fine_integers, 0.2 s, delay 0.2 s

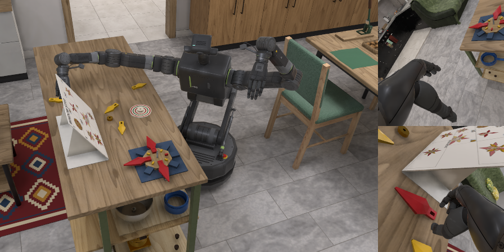R 573 -658 834, 13 -16 -98, 79 61 0, 26, tips 15 19 124, 15 75 125, 6 43 74, -10 40 66, -22 39 59. L 461 326 1082, 0 0 -100, -100 0 0, 96, tips 15 12 123, 21 -106 124, 4 -106 125, -13 -107 122, -28 -104 102. Base. Camera 2034 456 2103, -75 -20 -63, -30 95 5
57286,-65820,83421,12996,26552,-1259,2555,1503,1856,12435,1481,7490,12487,649,4331,7416,-993,4019,6602,-2159,3938,5916,46060,32620,108224,22200,-22198,-33,9600,1505,1211,12305,2106,-10572,12421,398,-10625,12529,-1253,-10688,12156,-2813,-10440,10220,0,0,0

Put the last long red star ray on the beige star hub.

57467,-65849,82894,12967,26492,-1305,2580,1498,1874,12434,1465,7541,12497,649,4336,7430,-995,3978,6549,-2143,3908,5922,45929,32562,108310,22192,-22193,-18,9600,1504,1202,12308,2110,-10566,12423,397,-10619,12530,-1254,-10691,12154,-2814,-10437,10222,-4,-6,3
